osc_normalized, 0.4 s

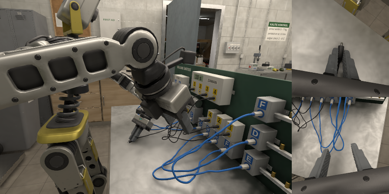R 341 -395 284, 54 25 -81, 42 -91 0, 45. L 274 -17 17, -59 -32 -74, -48 88 -1, 11. Base. Camera 197 -696 445, 20 94 -29, 98 -21 1

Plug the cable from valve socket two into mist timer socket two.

[0.000, 0.000, 0.000, 0.000, 0.000, 0.000, 0.18, 0.060, 0.014, 0.197, 0.009, 0.009, 0.068, 1.00, 0.000, 0.000, 0.000]
